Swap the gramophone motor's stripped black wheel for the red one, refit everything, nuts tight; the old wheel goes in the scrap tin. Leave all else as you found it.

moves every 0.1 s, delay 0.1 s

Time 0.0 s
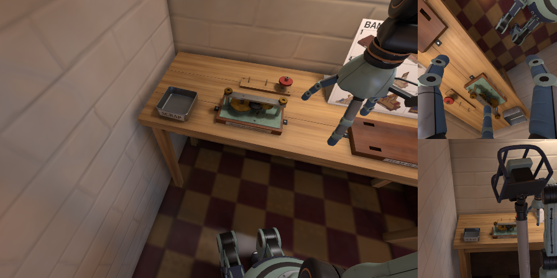C555 R579587330500600499401500486142t500418647i571541647m429541647e550503251

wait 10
B502500495
B508501483
B515503467
B522504451
B527504440
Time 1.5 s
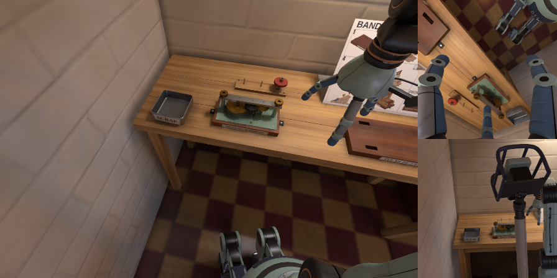C555 R579587330500600499401500486142t500418647i571541647m429541647e549503253

B530504434
B530504432
B529503435
B525503443
B519503456
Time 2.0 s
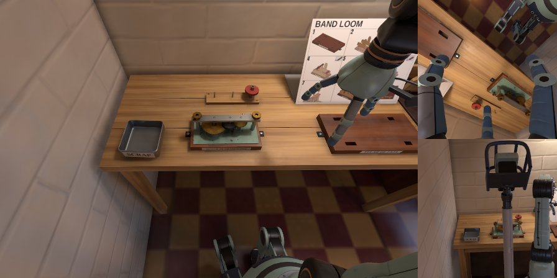C555 R579587330500600499401500486142t500418647i571541647m429541647e550503252

B513502471
B506501487
hold
hold
hold
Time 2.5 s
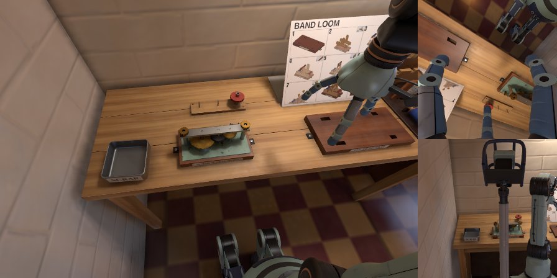C555 R579587330500600499401500486142t500418647i571541647m429541647e550503251

hold
hold
hold
hold
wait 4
R496501501500513500500t500503500i497498500m503498500
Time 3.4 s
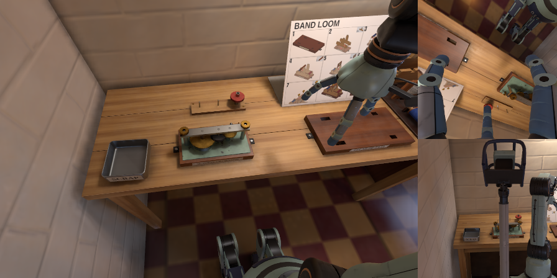C555 R579587330500600499401500486142t500418647i571541647m429541647e550503251

R492502502501528500500t500512500i490494500m510494500
R488503504501540500500i490494500m510494500
R483504505500547501500t500510499i491495499m509495499
R478505506500551501500t500507499i491495499m509495499
R475506507500552501500t500506500i490495500m510495500
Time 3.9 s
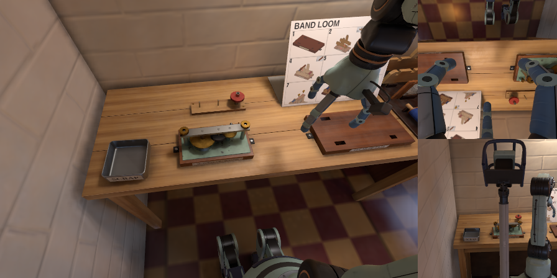C555 R571589332500600500418500558117t500433646i557533647m443533647e550503251

R475506507500551501500t500505500i489494500m511494500
R474507508500552501500t500506500i489494500m511494500
R474506508500552501500t500507500i490494500m510494500
R474506508500552501500t500508500i490494500m510494500
R474506507500552501500t500509500i490494500m510494500
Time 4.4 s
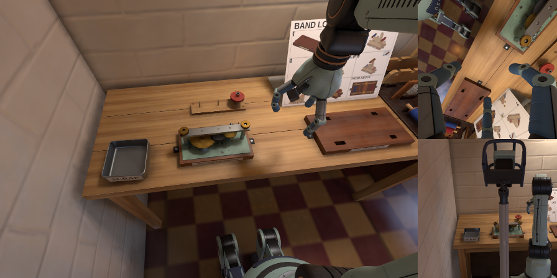C555 R558592336501600500492500600090t500441646i543525647m457525647e551503253

R474506507500551501500t500509500i490494500m510494500
R474506508500552501500t500509500i490494500m510494500
R474507508500552501500t500511500i490494500m510494500
R475508508500552501500t500512500i496497500m504497500
R475509507500552501500t500512500i496497500m504498500
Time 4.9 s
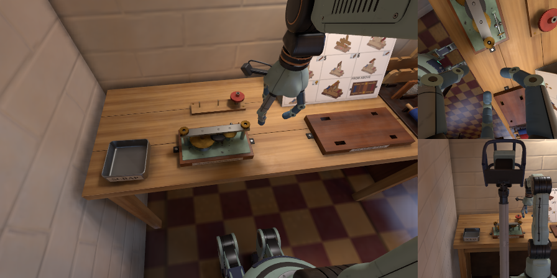C555 R544595340500600500578500563058t500456646i529517647m471517647e552504258

R476512507500552501500t500512500i497498500m503498500
R478515506500551501500t500504499i493496498m507496498
R482517505500553501500t500517494i475486488m525486488
R488517504500551500500t500507498i492496497m508496497
R492516502500552500500t500520493i479488489m521488489
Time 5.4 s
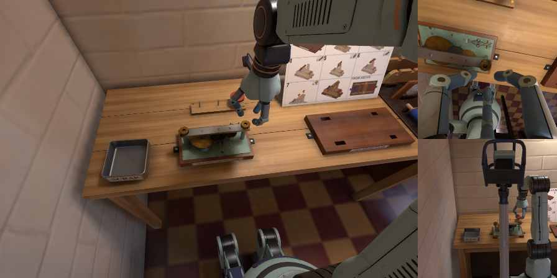C555 R533603344500600500595500470023t500474644i514508642m486508641e550506265

R496513501500550500500t500494503i513508506m487508506
R499508500500539501500t500492504i514508506
R500504500500525501500
R500501500500513500500
hold
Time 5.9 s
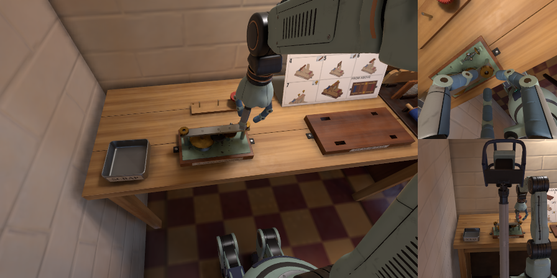C555 R531608344500600500552500415040t500471647i524514646m476514646e549507268

hold
R500500500500500500500
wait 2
R501504501501501500500
R501509503501502500500
R501513503500502500500
R500516502500502500500
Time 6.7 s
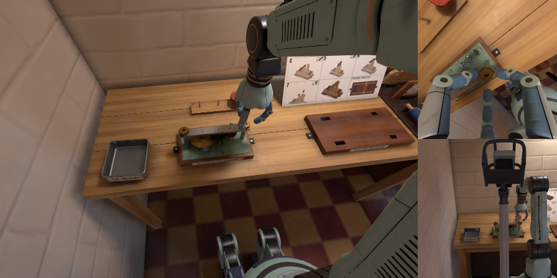C555 R531611345500600500550500413042t500471647i525514646m476515646e549508270

R500513500500502500500
R500507500500502500500
hold
hold
Rt500505500i496498500m503498500
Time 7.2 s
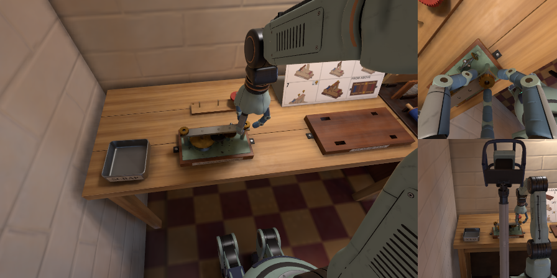C555 R531615345500600500548500412042t500471647i525514646m476515646e548508272

hold
Rt500505500i496498500m503498500
Rt500505500i496498500m503498500
Rt500505500i496498500m503498500
Rt500505500i496498500m503498500
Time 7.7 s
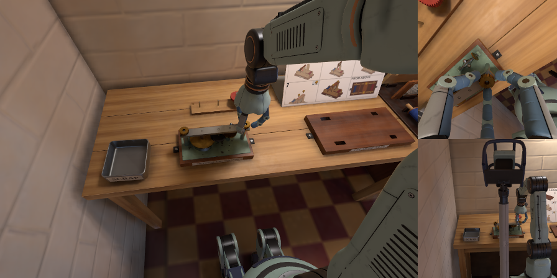C555 R531615345500600500548500412029t500478647i520512646m480512646e548508272

Rt500501500i496497500m504498500
Ri496497500m504498500
Ri500499500m504498500
Rt500506498i495497498m504498498
Rt500514495i487493493m512493494
Rt500519491i480489488m518489489
Rt500514493i484491491m515491492
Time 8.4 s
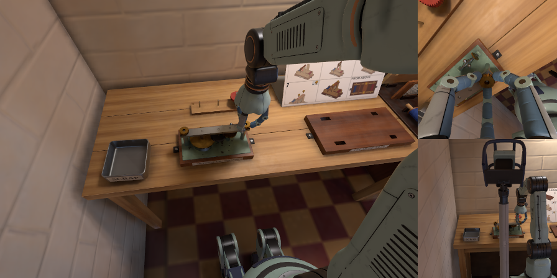C555 R531615345500600500548500412023t500481647i516510646m483510646e548508272

R500500499
Rt500513494i485490492
Rt500514494i484490491m516491492
Rt500516492i482489489m518490490
R500500499500498500500t500519490i479487486m521489487
R500500499500491500500
R500500499500483500500t500519491i479487487
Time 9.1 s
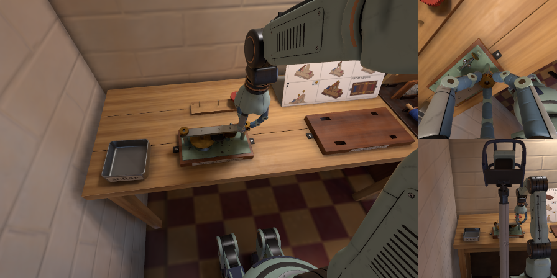C555 R531615345500600500552500415021t500481646i516509646m484509646e548508272

R500499499500476500500
R500499500500470500500
R500500500500459499500
R500500499500450499500
R499500497500446500500i482488489m523488487
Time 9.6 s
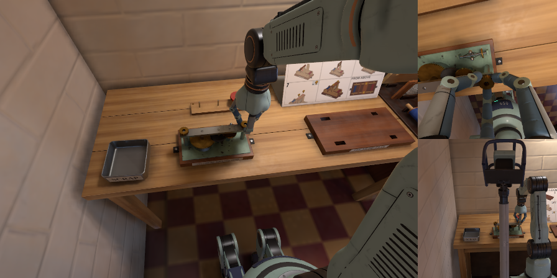C555 R531615346500600501593500464021t500480647i511506644m480512647e548509272

R498500494499443500500i484491489
R498500490498443499500
R499500490499442499500i485496491m524483486
R502501494500443500500i479499489m521482487
R503500497500444500500t500515492i477502489
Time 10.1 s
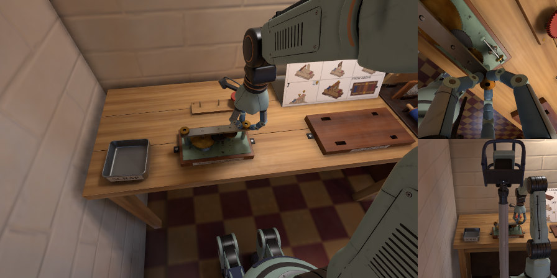C555 R531615346500600501578500562020t500484646i515498643m482514647e548508272

R504500497500444499500i476502489m519483488
R504500498500445499500
R504500499500445499500t501515492i476504490m519482488
R504500500500445500500
R504500501500444500500t501515492i476505489m519481488
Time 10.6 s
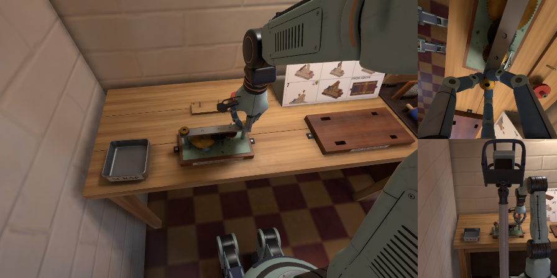C555 R531615345500600500486500599020t500484646i514499643m481513647e549508272

R504500501500445499500
R504500502501445499500t501515492i475504488
R503501503501445500500t502515492m521484487
R503501504500445500500t502515492m523485487
R502500505500446499500t502514492
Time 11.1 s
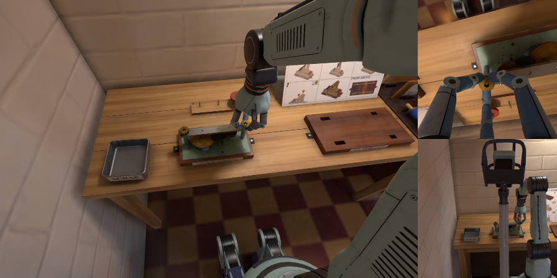C555 R531615344500600500408500539020t500484646i513502643m478511648e548508272

R501500505501445499500t502514493
R500500505501445500500t502514493
R499500505501444500500t502514493m525486487
R498500505501445500500t502514493m526488487
R497501504501446500500t502514493i477498487m527491487
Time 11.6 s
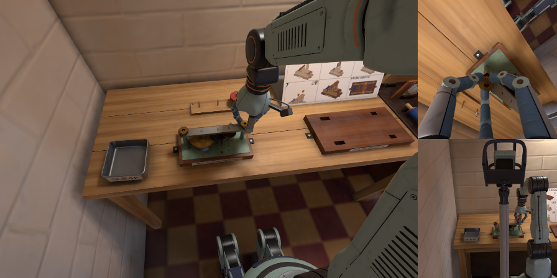C555 R532615345500600500414500449020t500484646i512506643m476507647e548508272

R496501503501445500500t502510495i482496491m520493491
R496500502501444499500t501504499i494498498m507498498
R495500501500448499500t500499500i501500500m499501500
R496501500500468500500t500497500i502502500m497502500
R497501499500488501500t500497499i502503500m495503500
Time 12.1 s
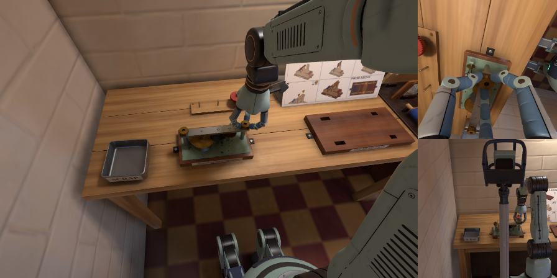C555 R532615345500600500495500400026t500480647i516507645m476507647e548508272

Rm497502500
Rm498501500
R499500500500504500500t500500499i499501499
R499500500500523500500
R500500500500543500500i498501498
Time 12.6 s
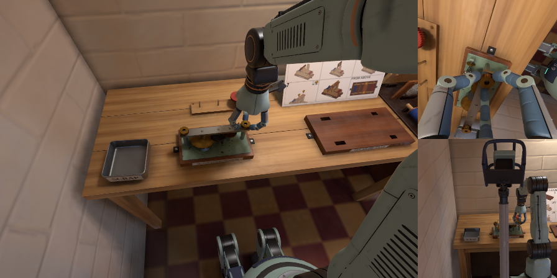C555 R531615345500600500490500401031t500478646i518509645m473509647e548508272

R500500500500552500500t500501500
R500500500500554500500i498500499
R500500500499554501500i498500500
R500500500499554501500
R500500500500554500500
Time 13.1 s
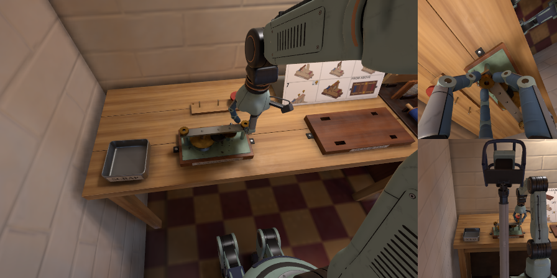C555 R531615345500600500407500462030t500478646i517510644m473509647e548508272

R499500500500555500500i498499500
R500500501500555500500
R500500501499554500500
R500500501499553501500
R500501500500554501500i497499499
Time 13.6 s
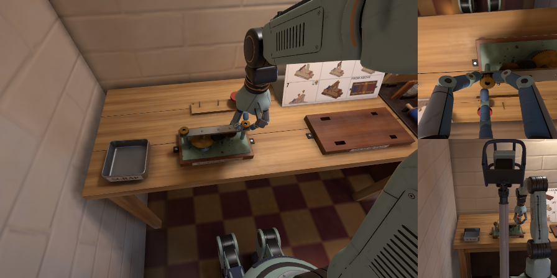C555 R531615345500600500414500551030t500479646i518509644m473509647e548508272

R500500500500555500500
R500500500500555500500i496500498
R501500501500553500500
R501500500500555501500i495500498
R501500500499554501500
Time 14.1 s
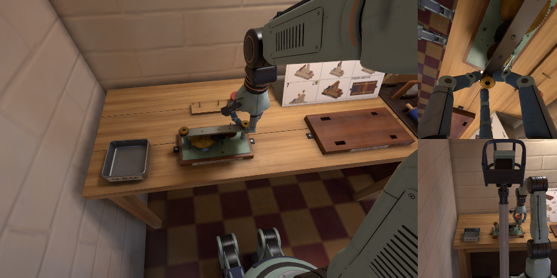C555 R531615345500600500511500599031t500479646i518509644m473509647e548508272

R501500500499554500500
R501500500500554500500
R501500499500554500500i494501498
R501500499500554500500
R501501499500555501500
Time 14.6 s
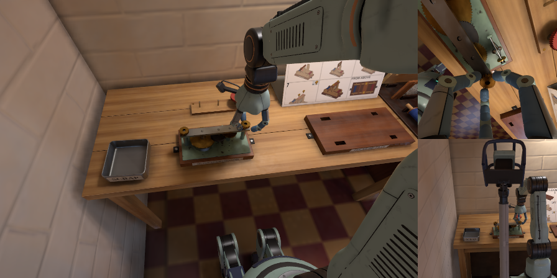C555 R531615345500600500585500552031t500478646i518509644m473509647e548508272

R501500499500555501500i493500498
R501500499499554500500
R500500499499553500500
R500500499500553500500t500498501i502503502m509502500
R500500498500555500500i504503503
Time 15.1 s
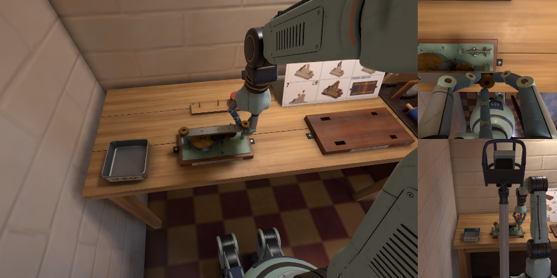C555 R531615345500600500589500454030t500478646i516510644m473509647e548508272

R500500498499551501500i505502502
R500500500500532501500m506498499
Rm506497499
Rm503499500
Rt500505498i494497498m506496497
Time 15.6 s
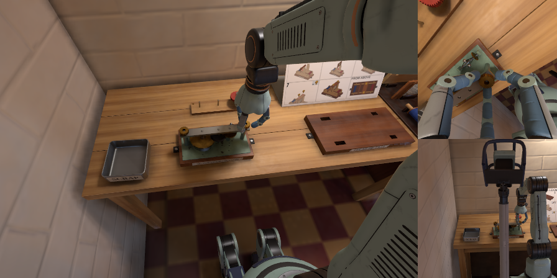C555 R531615345500600500548500412029t500476647i521512646m483510647e548508272

Rt500510496i487493495m512493493
R500500500500490500500t500507497i491495496m509495495
R500500500500469499500t500507498i493496497m510494495
R500500500500452499500t500507497i493495496m511494494
R500500500500446500500t500508497i492495496m512494494
